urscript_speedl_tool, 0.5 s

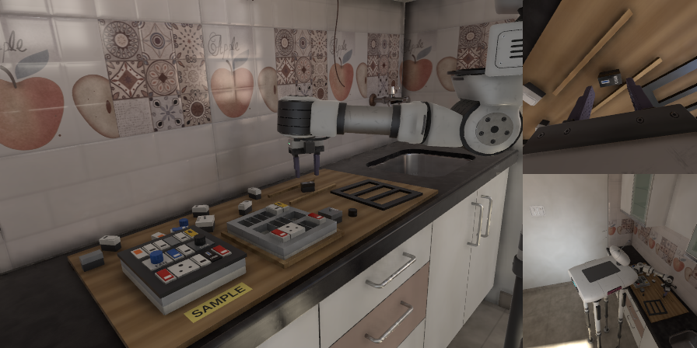R 134 321 1116, 0 100 -1, 98 0 19, 57. Base. Camera 1219, -2 27 96, 100 7 0

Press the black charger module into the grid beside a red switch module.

speedl(in_tool([0.003, 0.001, 0.061, 0.00, 0.00, 0.07]), a=5)
rq_move(186)
set_base([0.000, 0.000, 0.000])
